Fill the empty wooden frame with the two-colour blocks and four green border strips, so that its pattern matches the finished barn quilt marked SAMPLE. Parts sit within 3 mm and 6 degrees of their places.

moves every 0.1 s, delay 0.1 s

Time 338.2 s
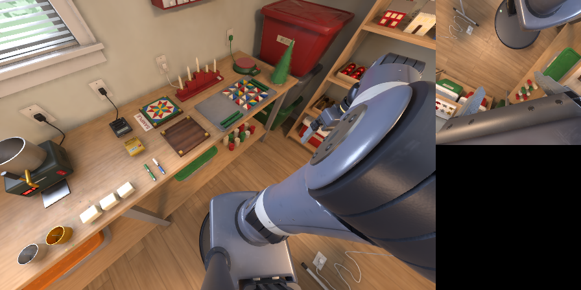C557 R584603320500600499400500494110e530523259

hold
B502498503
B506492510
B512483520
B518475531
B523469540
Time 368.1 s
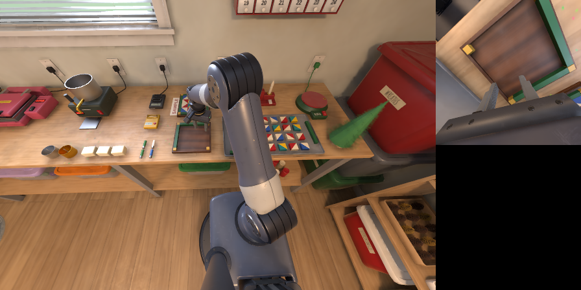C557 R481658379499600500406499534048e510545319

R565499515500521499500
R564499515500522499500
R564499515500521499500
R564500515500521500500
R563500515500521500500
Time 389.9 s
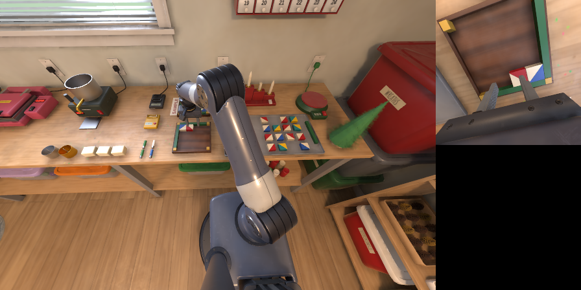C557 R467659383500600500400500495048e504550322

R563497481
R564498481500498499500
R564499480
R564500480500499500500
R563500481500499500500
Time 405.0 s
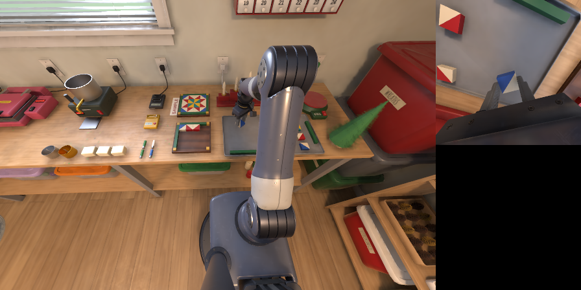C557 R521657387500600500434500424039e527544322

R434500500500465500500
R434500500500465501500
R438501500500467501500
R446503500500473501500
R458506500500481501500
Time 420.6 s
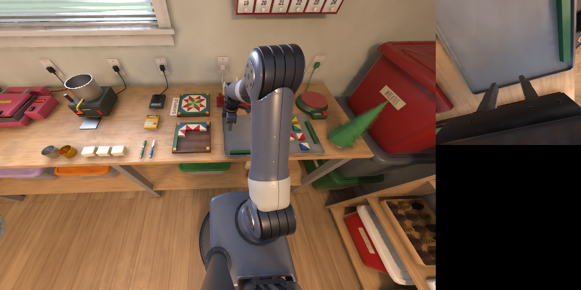C557 R520658383499600500505500400048e528542320

R568499504500500499500
R568499505
R567499505
R566500504500500499500
R567501504
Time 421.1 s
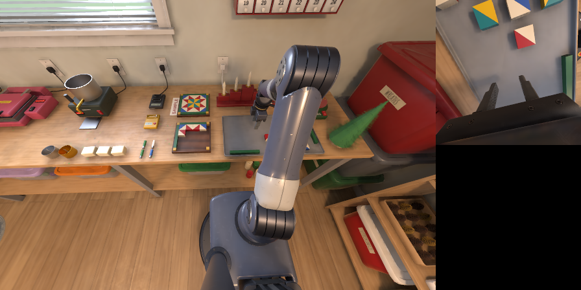C557 R557658386499600500505500400048e546544322

R563502504
R553505503
R541508503
R525509501
R513509500
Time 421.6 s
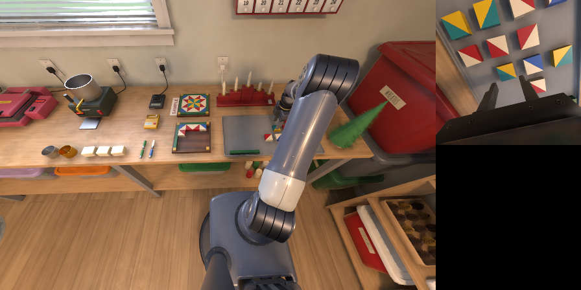C557 R582662388499600500505500400048e558550326

R505506500
R501503500
hold
R500500499
hold
hold
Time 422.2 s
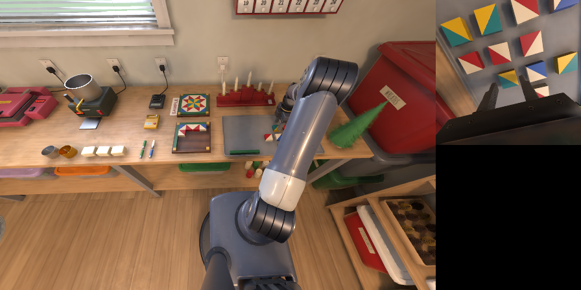C557 R583664388500600500505500400048e559552327

hold
hold
hold
R499499499
R498499499
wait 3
R500504499
R500509499
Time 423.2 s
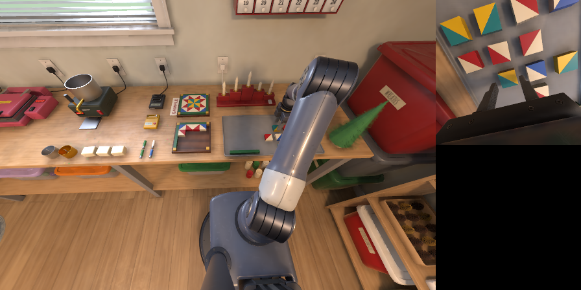C557 R583664388500600500505500400048e559552327

R500509499500501500500
R500506499
R500504499
R500502499
R500501499
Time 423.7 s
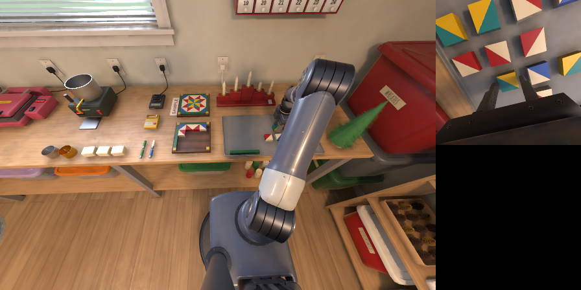C557 R583668388500600500504500400048e560554328

R500500499500500500488
hold
hold
hold
hold
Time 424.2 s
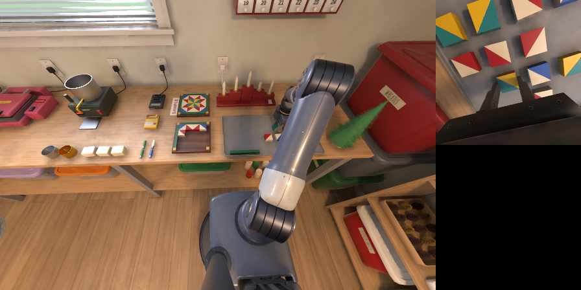C557 R583668388500600500504500400039e560554328

hold
R500492499
R498484499
R485478498500501500500
R469476497500504500500
R453481496500512500500
R442489494500520500500
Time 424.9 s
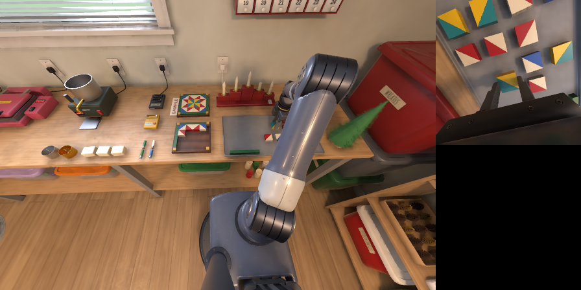C557 R574659387500600500499500400039e552546323

R436496494500523500500
R436499494500524501500
R437500494500525501500
R437499494500525501500
R437499494500524501500
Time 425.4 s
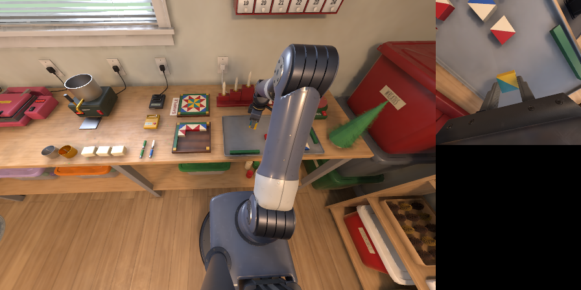C557 R540657384501600500456500410039e536542320

R436499494500524501500
R437500494500525501500
R437500494500525501500
R437500495500524501500
R436499495500524501500
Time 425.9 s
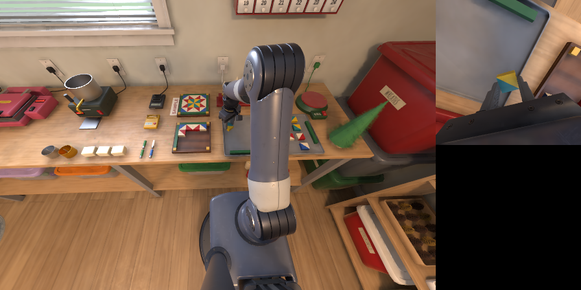C557 R505657381501600500420501439039e519542319

R437499494500525501500
R438499494500525501500
R440500494500524502500
R442502495500522502500
R452504495500516501500
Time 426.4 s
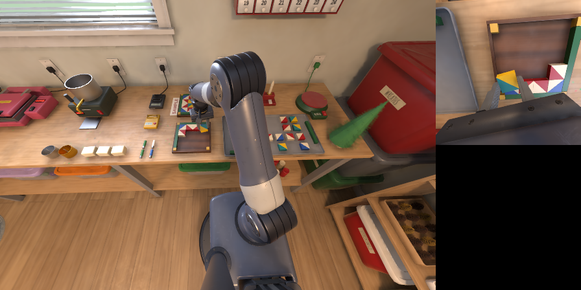C557 R468658377500600500401500485039e503548319

R465506496500509501500
R479507498500504501500
R490506499
R497504499
R499502499
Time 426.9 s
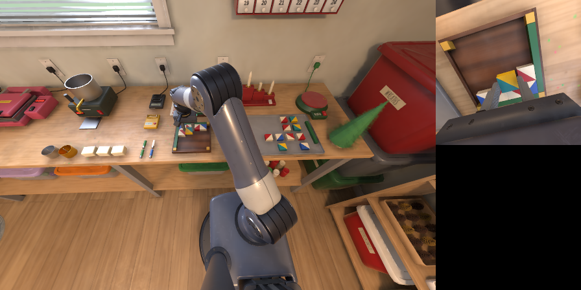C557 R457661376500600500400500493039e497553320

hold
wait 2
R501499500
R501499500500501500500
R502501500
R502503499
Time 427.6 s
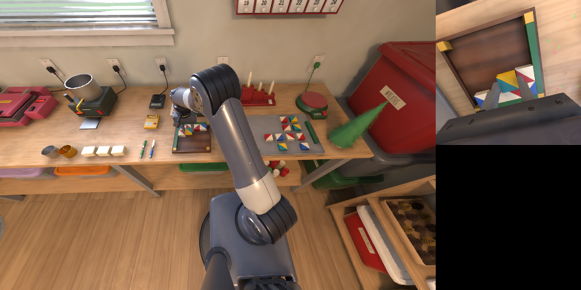C557 R456662376500600500400500494039e496553320

R501505499
R501507499
R501507500
R501505500
R501502499
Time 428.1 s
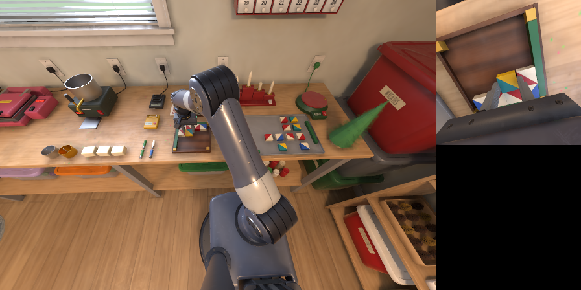C557 R456666376500600500400500494039e495555321

R501501499
hold
hold
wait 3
R502499499
R503499499
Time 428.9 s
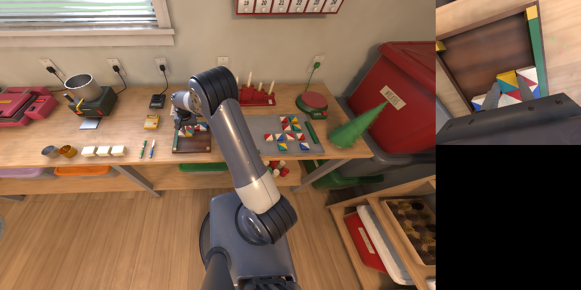C557 R456666376500600500400500494039e495555321

hold
hold
hold
R500499501500501500500
hold
R500499501
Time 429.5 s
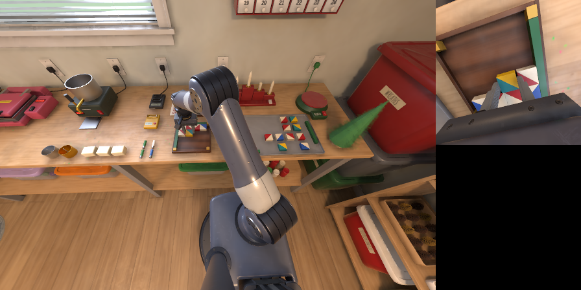C557 R457666377500600500400500495039e495555321

R501499500500500500509
R501499499
hold
hold
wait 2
R503492499
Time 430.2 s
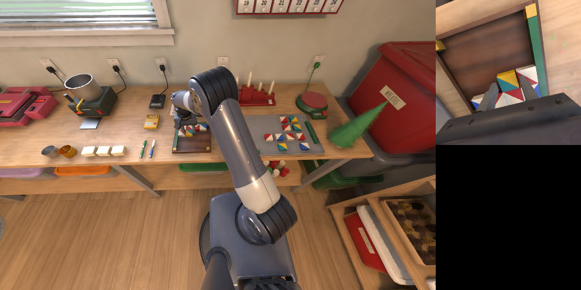C557 R456666377500600500400500495048e495555322

R507485498
R522482496
R538484493
R551488490
R560494488500499500500
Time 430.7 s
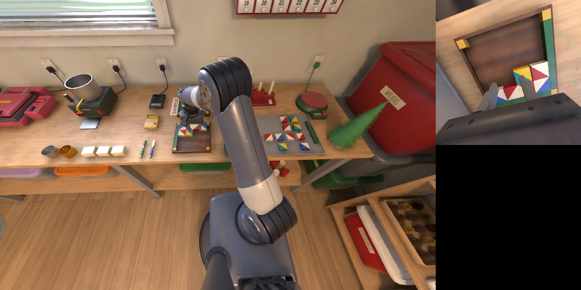C557 R471659374500600500400500495048e505546317

R563497488
R564499488
R564499488500499499500
R564499488
R564500488
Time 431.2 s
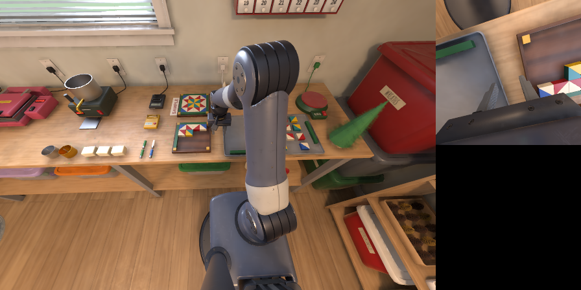C557 R506658368499600500400499493048e522537312

R564500488
R563500489500499499500
R564499488
R564499488
R564499489
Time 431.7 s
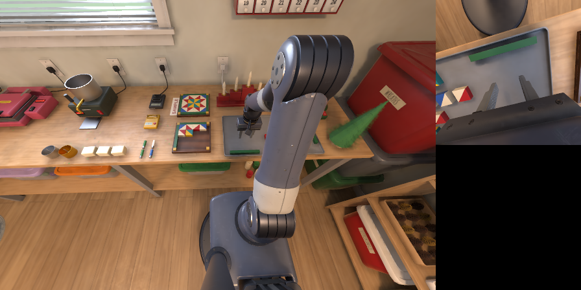C557 R540658363499600500400499492048e538534308

R564500489500499499500
R563500489
R563501488
R559503489
R549507491
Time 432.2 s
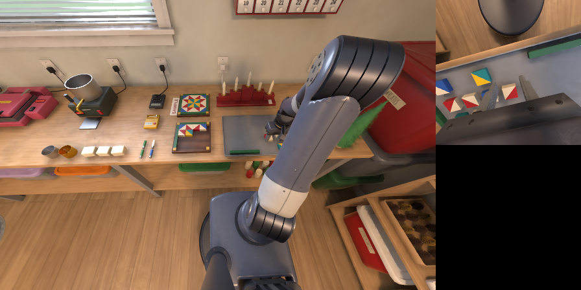C557 R573659357499600500400499491048e553535306

R537509494
R522509497
R511508499500499499500
R505506499
R502503500500500499500
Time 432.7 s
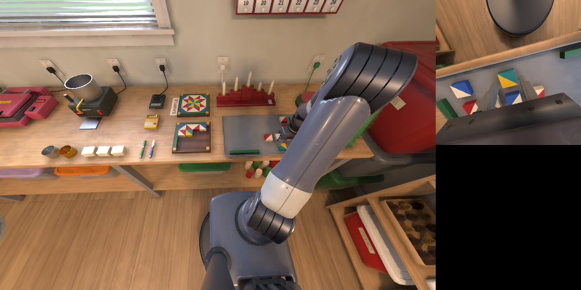C557 R585663355499600500400500490048e560538309

hold
hold
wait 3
R499500499
hold
R499500500
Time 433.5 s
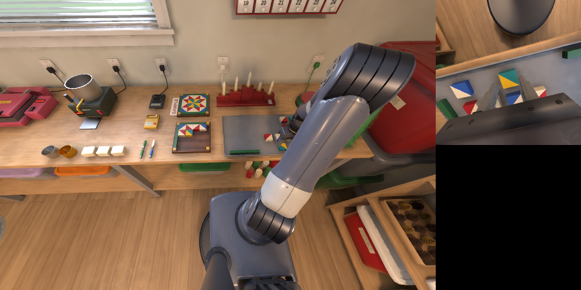C557 R585664355500600500400500491048e559538309

hold
hold
R500504499
R500508499500501500500
R500509500
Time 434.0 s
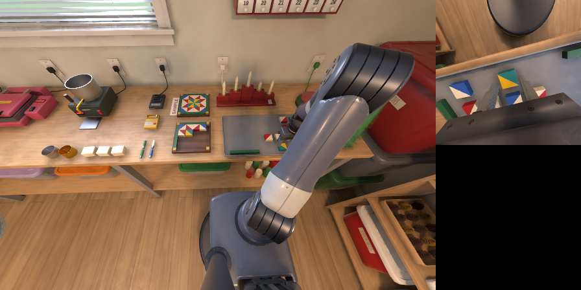C557 R585665355500600500400500491048e560539310

R500507500
R500504500
R500502499
R500501500
hold
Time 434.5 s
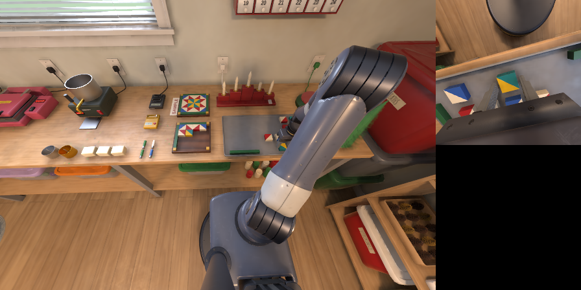C557 R585668355500600500400500492048e561540312

hold
R500499499500500500488
hold
hold
hold
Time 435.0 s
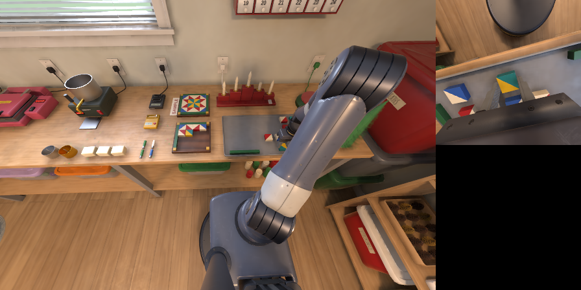C557 R585668355500600500400500492039e561540312

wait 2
R500492500
R497484500
R483478502500498500500
R466476506500494500500
R450482509500485500500
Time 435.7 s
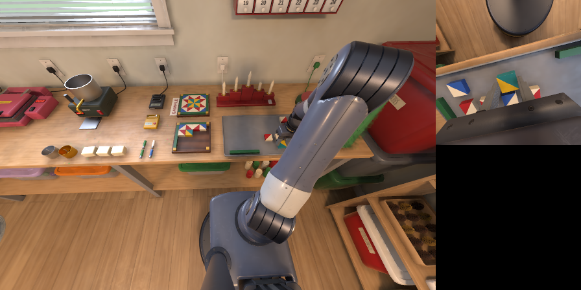C557 R577660357501600500401501488039e554536307

R439490511500478501500
R435496512500474501500
R434499513500473500500
R435500512500473500500
R435500512500472501500
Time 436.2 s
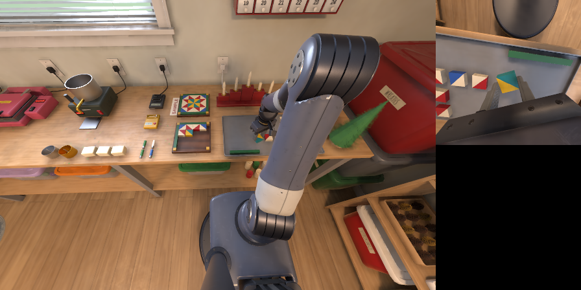C557 R540657363501600500420501440039e538534308

R435500512500472501500
R434500513500473501500
R433500513500473501500
R434500512500473501500
R435500512500472501500
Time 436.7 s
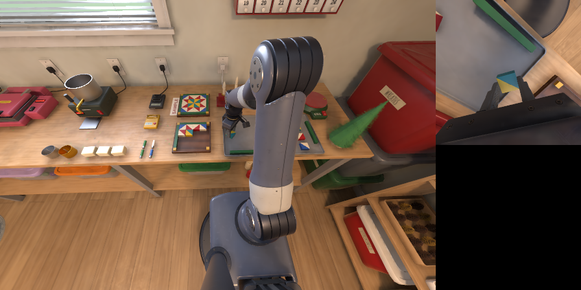C557 R507657369501600500455500411039e522537312

R436500513500473501500
R436501513500473501500
R438502512501474501500
R448504509501481501500
R461506507500488501500
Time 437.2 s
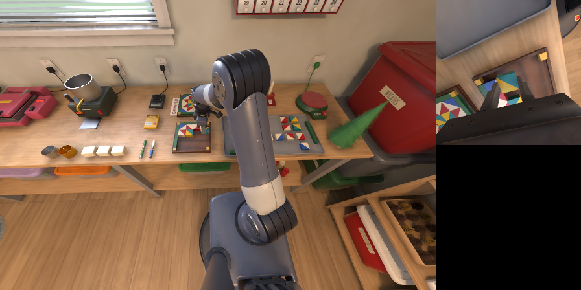C557 R474658375501600500500500400039e506546317

R476508505500494501500
R487507503
R495505501
R499503500
hold
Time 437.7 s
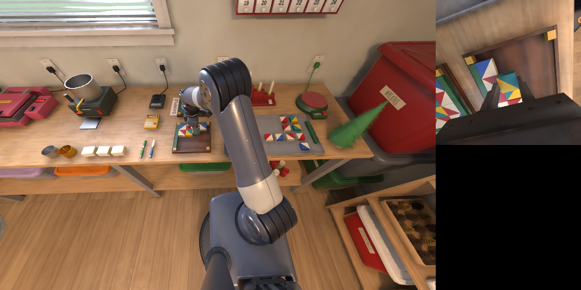C557 R466662377500600500506500400039e501550320

R501499499500499500500
hold
hold
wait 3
R503499499
hold
